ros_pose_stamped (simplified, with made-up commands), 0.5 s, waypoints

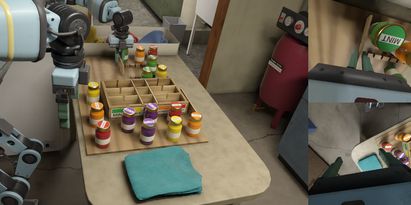R 379 -324 1040, 0 0 -100, 0 100 0, 110. L 469 405 820, 0 0 -100, 97 26 0, 14. Base. Camera 505 -909 1470, 10 83 -55, 99 -3 13
right_pose: {position: {x: 0.3791, y: -0.3237, z: 1.0397}, orientation: {x: 0.000, y: 1.000, z: 0.000, w: 0.001}}
right_gripper: {position: 0.1100}
left_pose: {position: {x: 0.4686, y: 0.4050, z: 0.8197}, orientation: {x: -0.608, y: -0.794, z: 0.000, w: 0.000}}
left_gripper: {position: 0.0142}
base: {forward: 0.0000, left: 0.0000, turn_left: 0.000}

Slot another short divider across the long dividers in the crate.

right_pose: {position: {x: 0.3790, y: -0.3237, z: 1.0397}, orientation: {x: 0.000, y: 1.000, z: 0.000, w: 0.000}}
left_pose: {position: {x: 0.4687, y: 0.4049, z: 0.8137}, orientation: {x: -0.608, y: -0.794, z: -0.001, w: -0.001}}
left_gripper: {position: 0.0002}
